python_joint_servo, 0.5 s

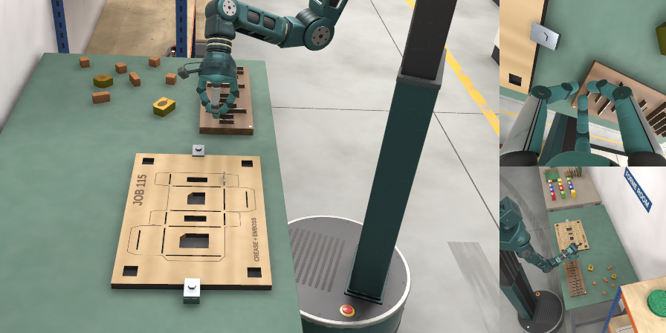R joints -40 15 99 36 -93 123, 346 310 80, 0 0 -100, 27 -96 0, 17, tips 0 -17 152, 15 8 153, -15 9 153. Torso joints 806. Base. Camera -97 1526 853, 22 -78 -59, -95 -32 6
arm.servo_j([-0.700, 0.255, 1.725, 0.631, -1.631, 2.148])
arm.gripper.move(0.017)
arm.move_thumb(0.000, -0.017, 0.152)
arm.move_index(0.015, 0.008, 0.153)
arm.move_middle(-0.015, 0.009, 0.153)
torso.move(0.806)
base.move(0.000, 0.000, 0.000)

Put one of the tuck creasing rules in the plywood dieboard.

arm.servo_j([-0.320, 0.059, 1.982, 0.563, -1.595, 2.303])
arm.move_thumb(0.000, -0.016, 0.153)
arm.move_index(0.014, 0.009, 0.153)
